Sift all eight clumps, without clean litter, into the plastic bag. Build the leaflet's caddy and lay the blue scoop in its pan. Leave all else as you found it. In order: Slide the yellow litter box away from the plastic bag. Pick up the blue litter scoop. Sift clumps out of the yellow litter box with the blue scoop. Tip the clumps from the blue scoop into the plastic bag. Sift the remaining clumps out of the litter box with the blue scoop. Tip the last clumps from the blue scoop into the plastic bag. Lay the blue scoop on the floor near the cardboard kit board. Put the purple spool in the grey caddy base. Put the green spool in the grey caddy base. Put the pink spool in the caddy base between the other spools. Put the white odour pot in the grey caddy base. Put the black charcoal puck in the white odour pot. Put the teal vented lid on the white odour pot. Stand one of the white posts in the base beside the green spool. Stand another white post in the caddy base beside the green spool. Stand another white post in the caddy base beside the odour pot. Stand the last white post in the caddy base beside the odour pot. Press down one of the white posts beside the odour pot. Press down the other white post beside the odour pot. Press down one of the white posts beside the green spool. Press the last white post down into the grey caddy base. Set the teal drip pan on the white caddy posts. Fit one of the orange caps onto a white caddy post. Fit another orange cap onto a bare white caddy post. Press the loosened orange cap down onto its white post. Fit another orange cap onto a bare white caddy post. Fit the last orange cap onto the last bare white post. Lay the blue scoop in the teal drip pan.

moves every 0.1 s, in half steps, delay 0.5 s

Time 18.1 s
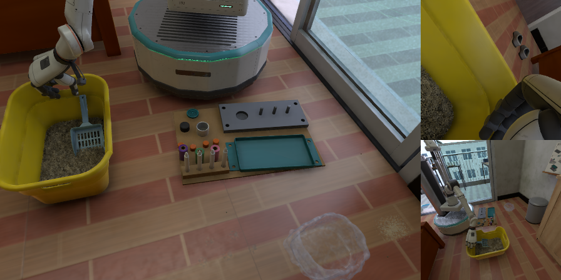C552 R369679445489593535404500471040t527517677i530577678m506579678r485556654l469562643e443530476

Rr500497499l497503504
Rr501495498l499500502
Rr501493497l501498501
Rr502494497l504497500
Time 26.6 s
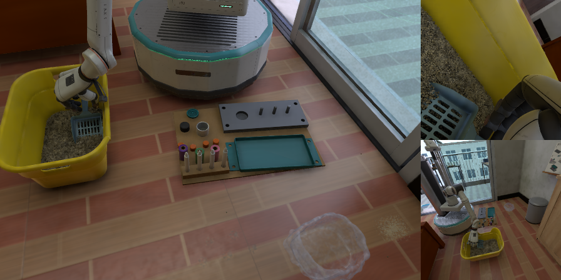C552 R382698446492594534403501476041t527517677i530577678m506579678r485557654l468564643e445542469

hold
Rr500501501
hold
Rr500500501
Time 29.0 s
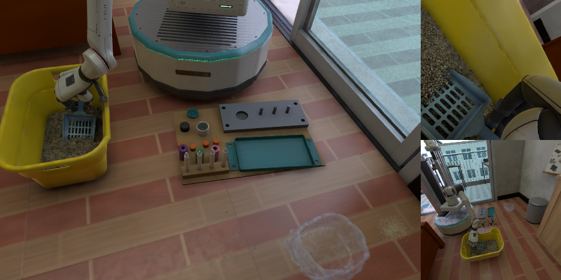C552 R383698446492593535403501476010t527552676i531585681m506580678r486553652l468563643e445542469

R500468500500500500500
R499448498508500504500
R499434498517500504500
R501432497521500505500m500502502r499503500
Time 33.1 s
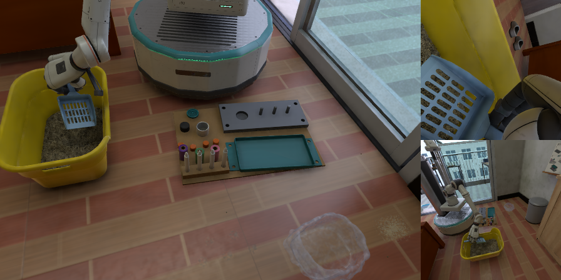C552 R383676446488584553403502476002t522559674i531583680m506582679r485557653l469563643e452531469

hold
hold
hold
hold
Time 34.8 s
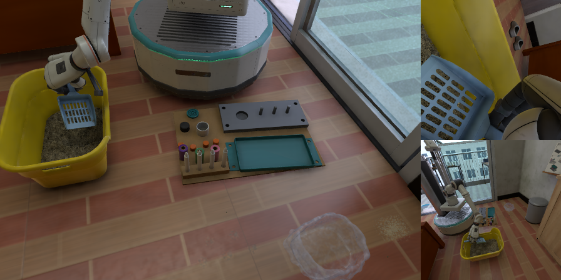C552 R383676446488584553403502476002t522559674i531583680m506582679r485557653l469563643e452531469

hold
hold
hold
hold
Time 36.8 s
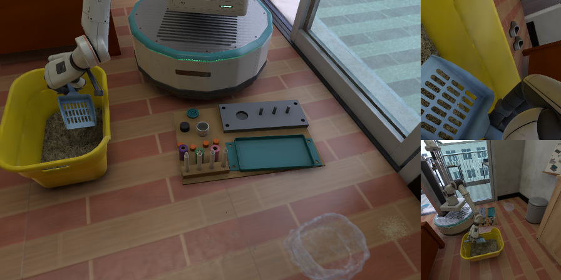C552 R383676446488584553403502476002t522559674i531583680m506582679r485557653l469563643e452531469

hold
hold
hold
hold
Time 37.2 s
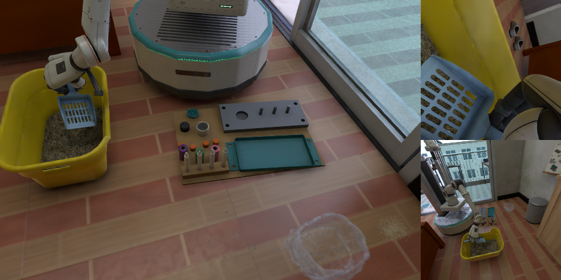C552 R383676446488584553403502476002t522559674i531583680m506582679r485557653l469563643e452531469

hold
hold
hold
hold
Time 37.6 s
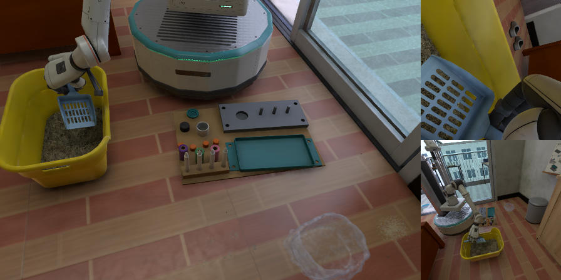C552 R383676446488584553403502476002t522559674i531583680m506582679r485557653l469563643e452531469

hold
hold
hold
hold
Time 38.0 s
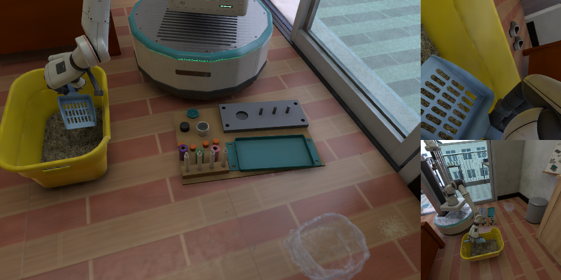C552 R383676446488584553403502476002t522559674i531583680m506582679r485557653l469563643e452531469

hold
hold
hold
hold
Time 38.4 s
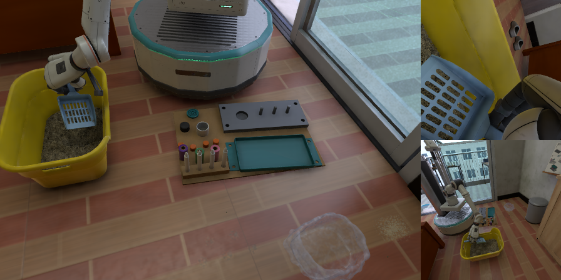C552 R383676446488584553403502476002t522559674i531583680m506582679r485557653l469563643e452531469

hold
hold
hold
hold
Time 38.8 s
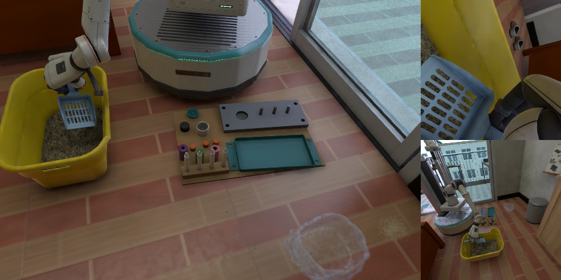C552 R383676446488584553403502476002t522559674i531583680m506582679r485557653l469563643e452531469

hold
hold
hold
hold
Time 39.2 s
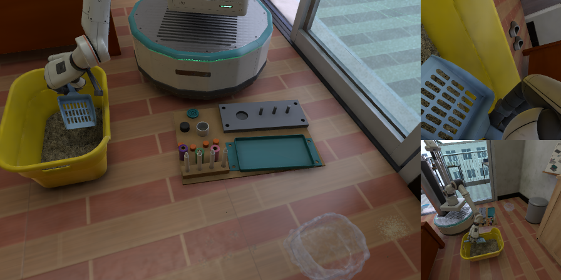C552 R383676446488584553403502476002t522559674i531583680m506582679r485557653l469563643e452531469

hold
hold
hold
hold
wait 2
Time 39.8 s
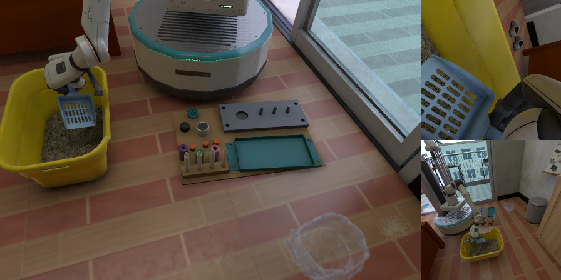C552 R383676446488584553403502476002t522559674i531583680m506582679r485557653l469563643e452531469

hold
hold
hold
hold
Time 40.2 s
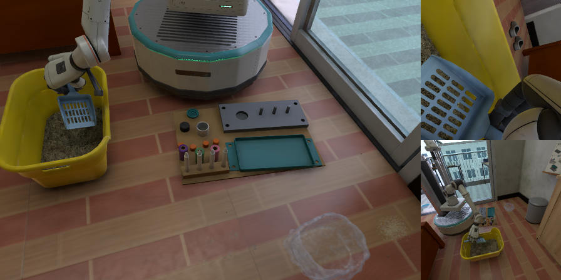C552 R383676446488584553403502476002t522559674i531583680m506582679r485557653l469563643e452531469

hold
hold
hold
hold
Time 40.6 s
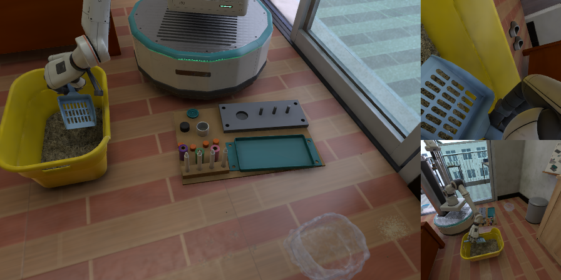C552 R383676446488584553403502476002t522559674i531583680m506582679r485557653l469563643e452531469

hold
hold
hold
hold
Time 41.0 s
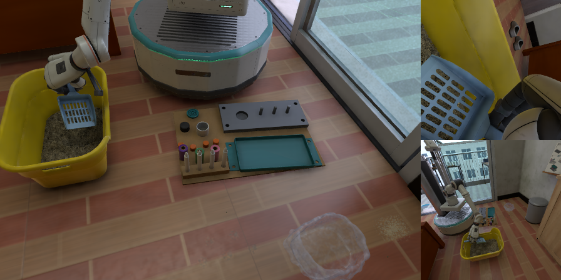C552 R383676446488584553403502476002t522559674i531583680m506582679r485557653l469563643e452531469

hold
hold
R496506491498504494500
R491516482498508488500
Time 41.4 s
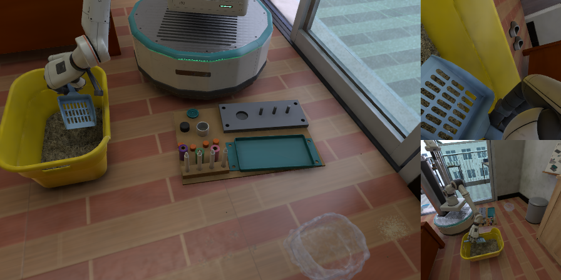C552 R383676446488584553403502476002t522559674i531583680m506582679r485557653l469563643e452531469

R488528473495512481500
R487536464490514478500
R486542458487516477500
R488546457487518477500
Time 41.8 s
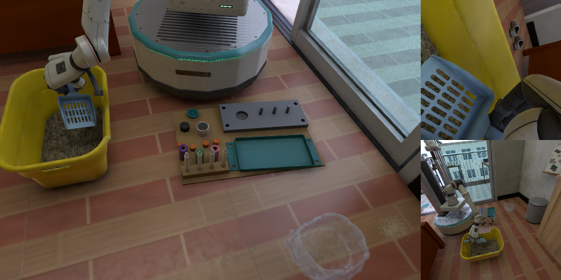C552 R383676446488584553403502476002t522559674i531583680m506582679r485557653l469563643e452531469

R490546457485516482500
R491546459481512490500
R494546462482510496500
R495548470485508499500
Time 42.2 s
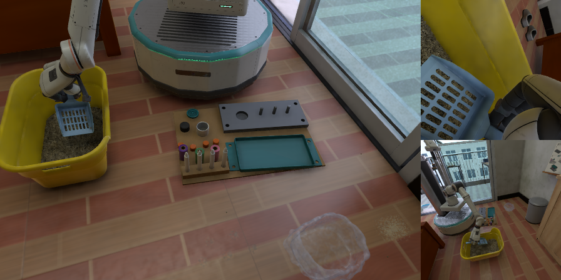C552 R381683440504586550402513484002t521559674i531583680m506582679r485557653l469563643e448538469

R495542481487504500500
R496534491492502501500
R496528495494500500500
R496526495494500500500
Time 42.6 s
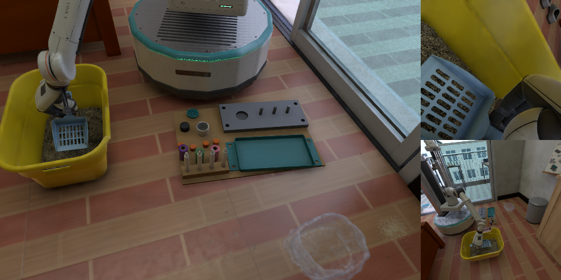C552 R380693430521589540404526493002t521559674i531583680m506582679r485557653l469563643e443551468

R496524495494500500500
R494520496495498498500
R494520496497498497500
R497518497497500497500
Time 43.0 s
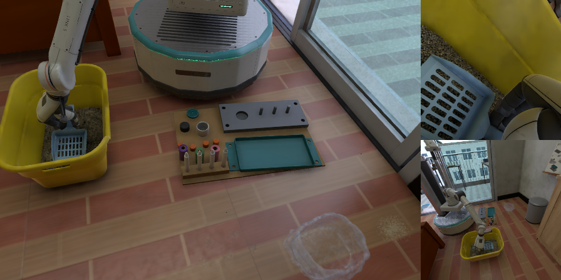C552 R379703425524592532404527495002t521559674i531583680m506582679r485557653l469563643e441560467

R499510498497500499500
hold
hold
R500498500498500501500
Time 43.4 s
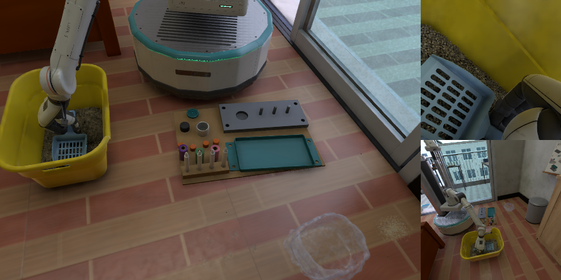C552 R378709424525593529404528493002t521559674i531583680m506582679r485557653l469563643e440565468

hold
hold
hold
Rt500495500i500499500m500499500r500499501
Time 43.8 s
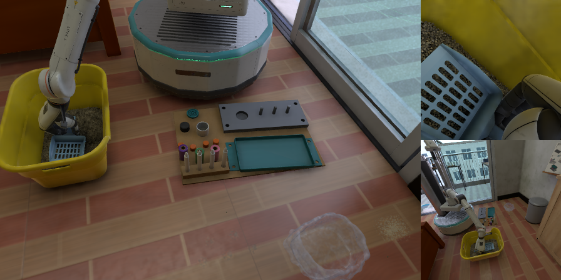C552 R378712423526592528405529492000t522563672i531580679m506581679r485558654l469563643e439568468

Rt498481502i500499500m500499500r500497501
Rt499478503i500499500m500501500
Rt498476503i500501500m500501500r500498501
Rt497477500i500501500r500500501
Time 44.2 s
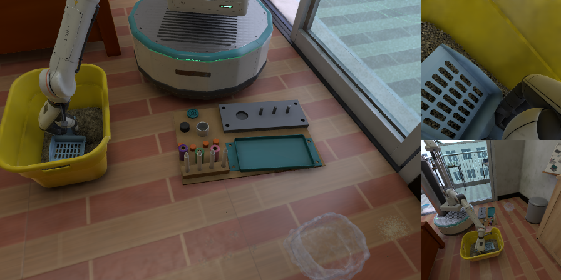C552 R378712423526593527405529492000t522563672i531580679m506581679r485558654l469563643e439567468

Rt497488499r500503500
Rt498497499r500505499
Rr500507500
Rr499507500
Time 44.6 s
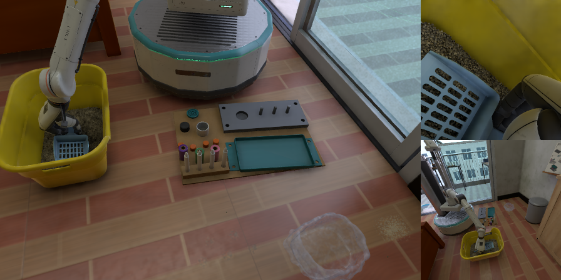C552 R378712423526593527405529492012t521548674i531579679m506581679r485555654l469563643e439567468

Rt500501500m500499500r499504501
Rr500501502
Rr501494500
Rr501493500
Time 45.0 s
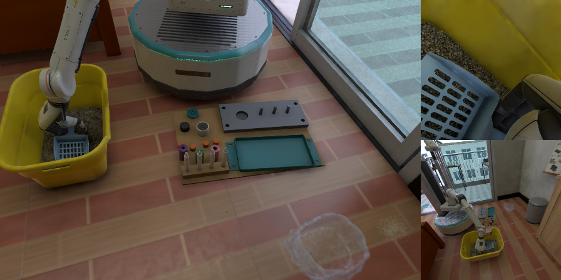C552 R378712423526593527405529492031t518529674i531580679m506582679r485557654l469563643e439567468

Rr501493499
Rr501497500
Rr500501500
hold
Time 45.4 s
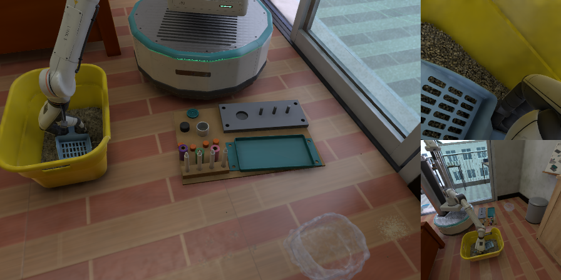C552 R378712423526593527405529492029t518531674i531580679m506582679r485562654l469563643e439567468

Rr500502500
Rr500503500
Rr500504500
Rr500505501
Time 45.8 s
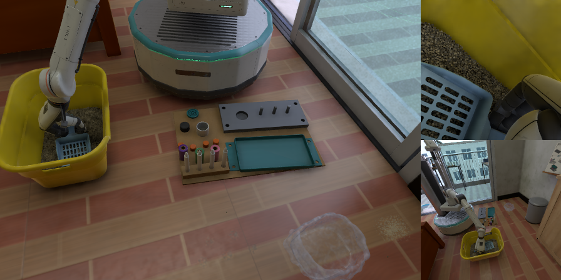C552 R378712423526593527405529492028t518531674i531580679m506581679r486554654l468563643e439567468

Rr500504502
Rr500502503
Rr500500503
Rr500498502
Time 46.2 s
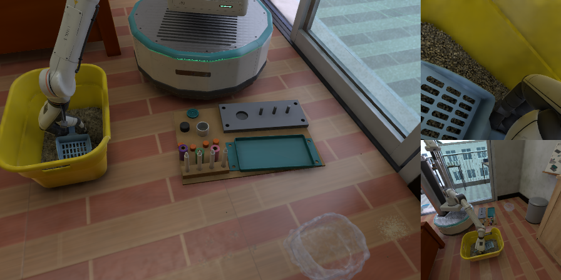C552 R378712423526593527405529492029t518531674i531580679m506582679r485556654l469563643e439567468

R499500498505500502500r500496501
R499500496510500505500r500495498
R500500496515500507500r500497497
R500502494519500510500r500500497
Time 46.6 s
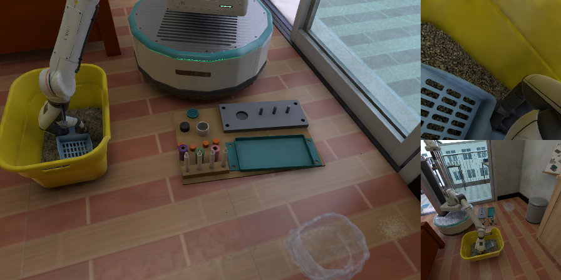C552 R378712423526593527405529492029t518531674i531580679m506582679r485560654l469563643e439567468

R500504494521498511500r500503499
R498504494521498511500r500504501
R496500495515496511500
R494498496505492509500r500503502
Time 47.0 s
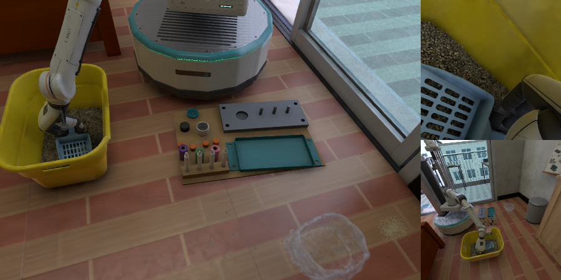C552 R377712423524592532404527494028t518531674i531580679m506581679r485555655l468563643e441572467

R492492496494490507500r500502502
R491490499485488506500r500501502
R492488501480488503500r500499501
R494490502479488501500r500498500
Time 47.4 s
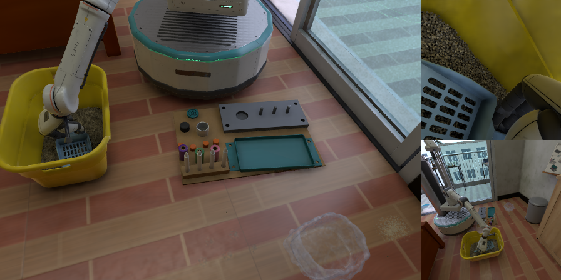C552 R377712423518588544402521497028t518531674i531580679m506581679r485556653l469563643e445582465

R493486505477486502500r500497498
R491484505475486503500r500498498
R492482507475486503500r500500499
R494484507475486503500r500502499
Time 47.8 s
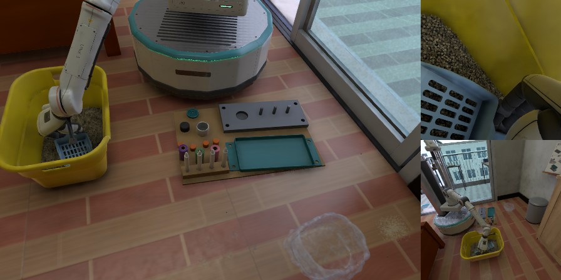C552 R375712422510590543402516490029t518531674i531580679m506582679r485559655l469563643e445577464

R494484507477488502500r500504500
R496486506482490503500r500505501
R495488504484490502500r500505503
R495490504484490502500r500503504
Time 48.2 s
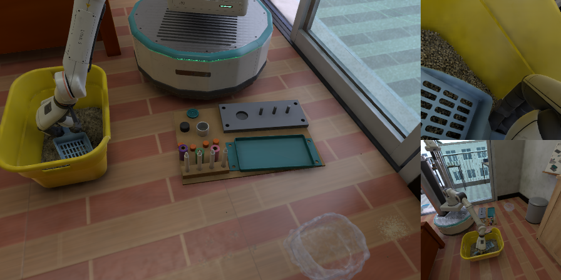C552 R373710422505596528403511477029t518531674i531580679m506582679r485556654l469563643e441563467

R493488505484492502500r500500503
R497490503485492501500r500496501
R495490504485492501500t500499500r500494500
R495488504485492501500t501500500r501494498
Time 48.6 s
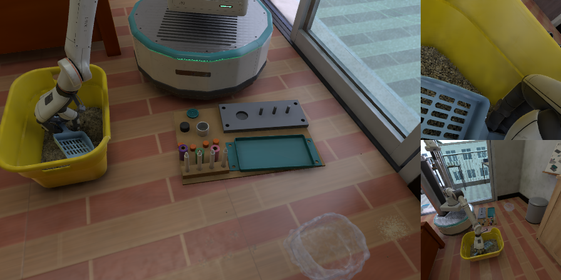C552 R371707422501599513406505467029t518531674i531580679m506582680r485558653l469563643e438554471

R495488504485492501500r500496496
R498492501487492500500t500501500r500500497
Rr500503499
Rt499500500r500504502
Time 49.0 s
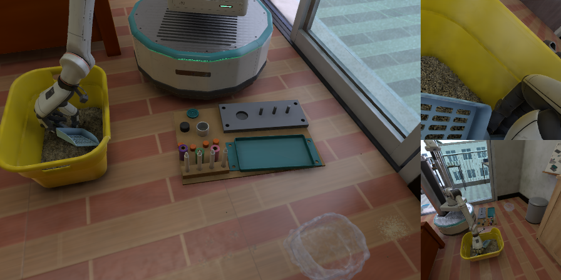C552 R371705423499600502408500460029t518531674i531580679m506582680r485559656l469563643e435550475

Rt499495501r499504503
Rt499492502r499503503
Rt499492502
Rt500493501r500501502
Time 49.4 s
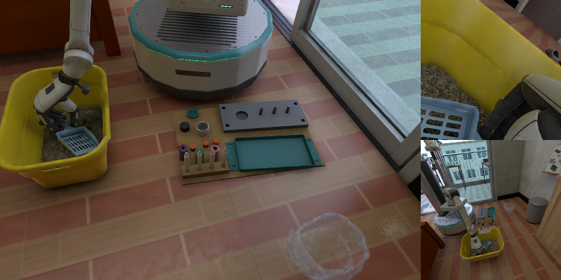C552 R370704423499600492411495454029t518531674i531580679m506582679r485553652l469563643e432549478

Rr500501501
Rt500497500
hold
hold
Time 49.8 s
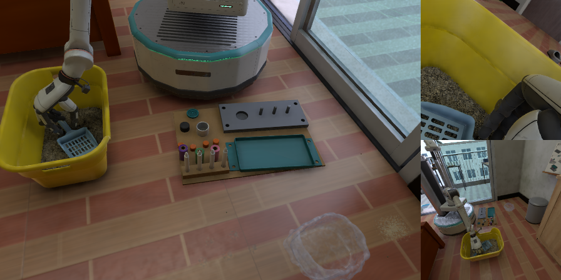C552 R370704423499600492411495454034t517526676i531580679m506581679r485558656l468563643e432549478

hold
hold
hold
hold
hold
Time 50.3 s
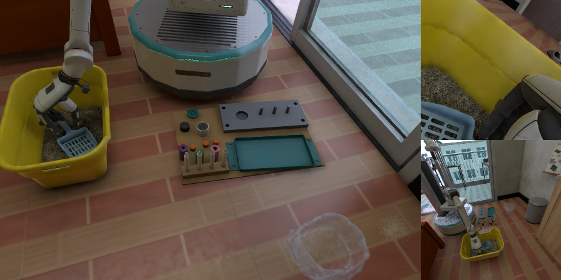C552 R370704423499600492411495454040t517520676i531580679m506581679r485559657l468563643e432549478

hold
hold
hold
Rt500502500i499497499m500498499r501498497
Rt500498500
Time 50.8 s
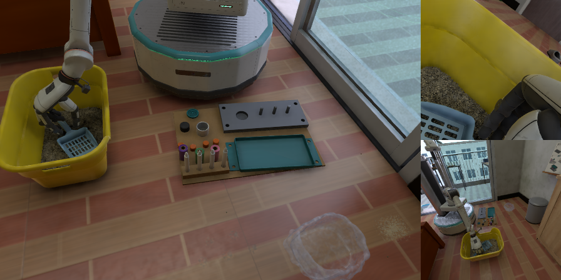C552 R370704423499600492411495454040t517520676i531580679m506581679r485559657l468563643e432549478

Rm500498499
hold
hold
hold
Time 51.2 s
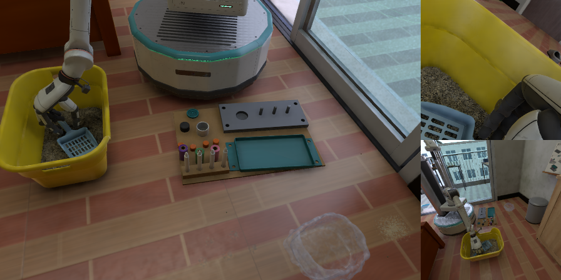C552 R370704423499600492411495454039t517520676i531580679m506581679r485559656l468563643e432549478

hold
hold
hold
hold
